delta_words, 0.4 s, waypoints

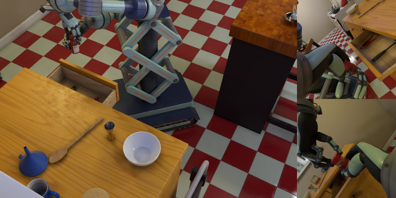R -392 1161 1348, 27 1 -96, -96 -3 -27, 35, tips 14 21 124, 20 71 125, 4 71 125, -13 71 122. L -389 1115 1343, 0 100 -1, -79 1 62, 30, tips 16 -22 124, 24 -65 126, 6 -67 125, -10 -43 55. Camera 2081, 0 77 64, 100 0 0

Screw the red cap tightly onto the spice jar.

R up 1 near 1 tipaway 0 close 15t504540484i500480494m501485495r501493498 L left 1 down 1 away 1 cw 48 close 15t503461485i497519494m500520492r500500500
